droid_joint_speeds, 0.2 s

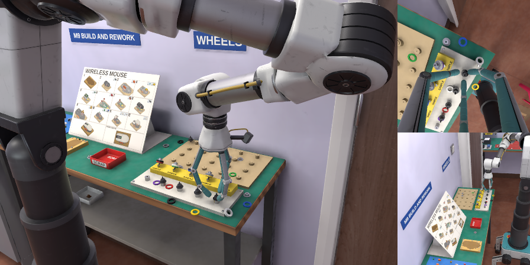R joints 61 61 -107 133 48 -70 -98, 345 -213 38, 1 2 -100, -100 1 -1, 25, tips 0 -19 199, 16 9 199, -16 10 200. Torso joints 487. Camera -268 -622 545, 73 55 -40, 58 -81 -5

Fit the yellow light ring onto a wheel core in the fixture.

[-0.09, 0.06, 0.15, 0.25, -0.03, -0.21, 1.00, 0.85, 0.000, 0.000, 0.000, 0.000, 0.000, 0.000, 0.000, 0.000, 0.000, 0.000]
